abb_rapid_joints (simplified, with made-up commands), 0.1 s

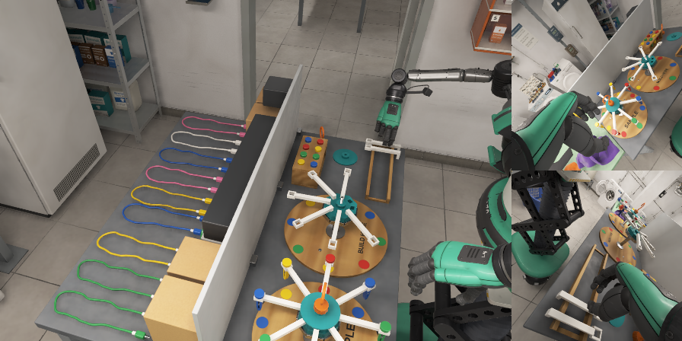R joints 80 96 -89 92 130 -80 -101, 341 -461 80, 2 1 -100, 3 100 1, 21, tips 15 29 125, 23 65 125, 6 65 125, -10 41 66, -21 39 59. L joints 105 103 -44 123 118 -100 10, 267 355 417, 0 0 -100, -94 35 0, 46, tips 15 -16 125, 21 -77 126, 4 -77 125, -12 -78 122, -28 -80 109. Torso joints 289. Base. Camera 451 790 1023, 22 -70 -68, -96 -29 -1
T_ROB_R: MoveAbsJ [80.4,95.8,-89.4,91.6,129.5,-79.9,-101.1], v10, fine, tool0;
T_ROB_R: g_MoveTo 21.0;
T_ROB_R: Set_thumb [14.6,28.8,124.6];
T_ROB_R: Set_index [23.2,64.6,125.5];
T_ROB_R: Set_middle [5.9,65.2,125.2];
T_ROB_R: Set_ring [-9.9,40.7,65.8];
T_ROB_R: Set_little [-21.1,39.4,59.3];
T_ROB_L: MoveAbsJ [105.4,102.6,-44.1,122.8,118.0,-100.0,10.4], v10, fine, tool0;
T_ROB_L: g_MoveTo 45.6;
T_ROB_L: Set_thumb [15.3,-16.3,124.5];
T_ROB_L: Set_index [20.9,-76.8,125.6];
T_ROB_L: Set_middle [4.2,-77.1,125.4];
T_ROB_L: Set_ring [-12.4,-77.8,121.7];
T_ROB_L: Set_little [-27.7,-79.7,109.2];
Set_torso [289.0];
Set_base [0.0,0.0,0.0];

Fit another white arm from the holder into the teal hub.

T_ROB_R: MoveAbsJ [78.8,94.1,-90.5,88.7,128.9,-80.6,-105.2], v150, fine, tool0;
T_ROB_R: g_MoveTo 21.7;
T_ROB_R: Set_thumb [14.7,28.4,124.6];
T_ROB_R: Set_middle [5.9,65.2,125.7];
T_ROB_R: Set_ring [-10.0,40.7,65.9];
T_ROB_R: Set_little [-21.5,39.4,58.6];
T_ROB_L: MoveAbsJ [105.4,102.7,-44.1,122.7,118.0,-100.0,10.3], v10, fine, tool0;
T_ROB_L: g_MoveTo 46.2;
T_ROB_L: Set_thumb [15.3,-16.2,124.5];
T_ROB_L: Set_index [21.0,-76.7,125.6];
T_ROB_L: Set_middle [4.1,-76.3,125.4];
T_ROB_L: Set_ring [-12.4,-77.6,121.6];
T_ROB_L: Set_little [-27.6,-80.2,109.3];
Set_base [0.0,0.1,0.0];
